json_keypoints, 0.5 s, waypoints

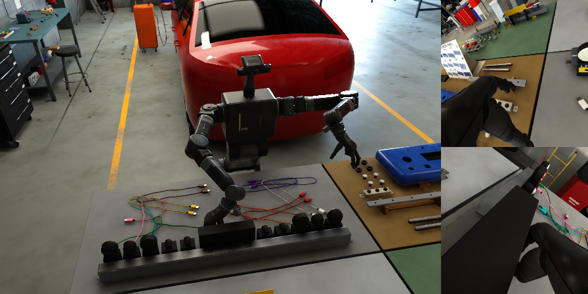R 638 -294 46, 14 0 -99, 7 -100 1, 12, tips 15 32 124, 23 59 125, 6 58 125, -10 43 55, -22 42 51. L 440 370 216, 8 -11 -99, -77 -64 0, 96, tips 15 12 123, 24 -105 124, 6 -106 125, -10 -40 66, -21 -39 60. Base. Camera 1669 -391 1191, -83 11 -55, 15 99 -3
{"right": {"points": [621.7, -294.0, 164.7, 637.1, -278.2, 45.6, 639.5, -310.2, 46.0], "thumb": [14.8, 31.8, 124.3], "index": [22.8, 59.4, 125.1], "middle": [5.8, 58.4, 125.2], "ring": [-9.8, 42.9, 55.5], "little": [-21.8, 42.0, 50.7]}, "left": {"points": [430.1, 382.3, 334.5, 395.7, 332.4, 215.8, 484.6, 406.9, 215.4], "thumb": [15.1, 12.3, 123.0], "index": [24.0, -105.4, 124.3], "middle": [6.1, -106.2, 125.3], "ring": [-9.8, -40.3, 66.0], "little": [-21.3, -39.1, 59.5]}, "base": [0.0, 0.0, 0.000]}

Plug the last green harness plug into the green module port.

{"right": {"points": [614.1, -291.4, 162.5, 639.0, -281.3, 45.1, 640.6, -301.3, 45.4], "thumb": [18.1, 57.7, 114.3], "index": [21.8, 46.7, 120.4], "middle": [5.1, 44.0, 118.3], "ring": [-9.9, 43.2, 55.1], "little": [-21.1, 41.2, 51.4]}, "left": {"points": [430.5, 381.9, 334.4, 396.1, 332.1, 215.7, 485.0, 406.6, 215.3], "thumb": [15.0, 12.0, 123.1], "index": [23.6, -105.5, 124.3], "ring": [-10.0, -40.3, 66.3], "little": [-21.0, -39.2, 59.4]}}
